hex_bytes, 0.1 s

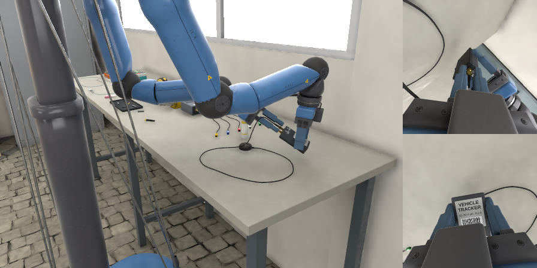R 292 409 941, -9 99 5, -42 1 -91, 55. L 229 371 986, 79 50 -36, 61 -74 28, 14. Base. Camera 477, -1 37 93, 100 4 0

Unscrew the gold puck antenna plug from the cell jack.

80080080080080080085F8037F37FA8017FF9DEC1F800800800
